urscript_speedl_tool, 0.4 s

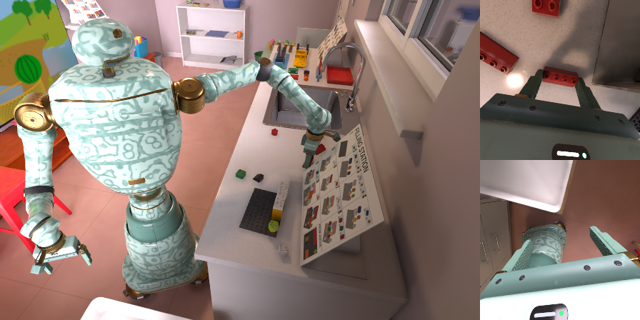R -556 861 472, 0 100 0, -96 0 -27, 110. L 306 744 892, 0 100 -1, -44 0 -90, 63. Base. Camera 1196, 1 64 77, 100 -1 0

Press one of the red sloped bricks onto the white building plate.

speedl(in_tool([0.000, 0.000, 0.000, 0.00, 0.00, 0.00]), a=5) # right
rq_move(0) # right
speedl(in_tool([-0.002, 0.012, -0.072, 0.00, 0.00, -0.01]), a=5) # left
rq_move(133) # left
set_base([0.000, 0.000, 0.000])
